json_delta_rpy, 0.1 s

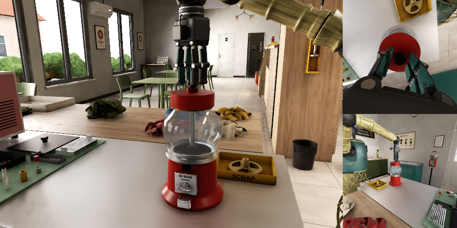R 713 -134 351, -1 0 -100, -43 90 0, 41. Base. Camera 903 513 415, -19 -95 -24, -98 20 -2

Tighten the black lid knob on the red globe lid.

{"arm": {"position": {"x": -0.5, "y": 0.2, "z": 0.1}, "rotation": {"roll": 0.0, "pitch": 0.0, "yaw": 7.4}}}
